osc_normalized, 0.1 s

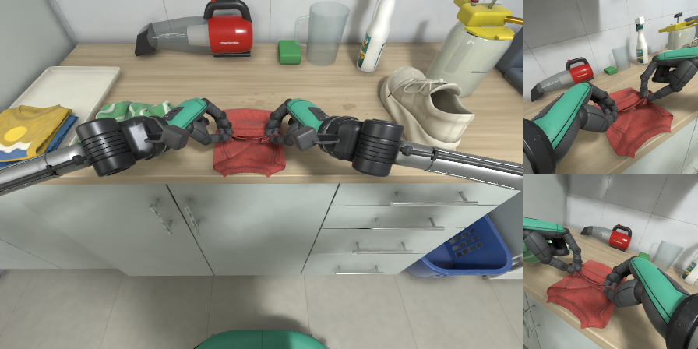R 502 -24 935, 25 51 -82, 91 17 39, 0, tips 16 43 122, 23 56 124, 6 55 124, -10 43 56, -22 42 51. L 502 78 936, 25 -51 -82, -91 16 -39, 0, tips 17 -45 122, 23 -57 125, 6 -53 123, -10 -43 56, -22 -42 51. Base. Head 0 46. Camera 131 0 1294, 61 0 -80, 0 -100 0

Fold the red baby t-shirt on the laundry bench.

[-0.022, 0.000, -0.008, 0.007, -0.016, 0.004, 1.00, 0.000, 0.000, 0.000, 0.000, 0.000, 0.000, 0.000, 0.000, 0.000, 0.000, 0.000, 0.000, 0.000, 0.000, 0.000, -0.024, 0.002, -0.008, -0.007, -0.020, -0.007, 1.00, 0.000, 0.000, 0.000, 0.000, 0.000, 0.000, 0.000, 0.000, 0.000, 0.000, 0.000, 0.000, 0.000, 0.000, 0.000, 0.000, 0.000, 0.000, 0.000, 0.000]
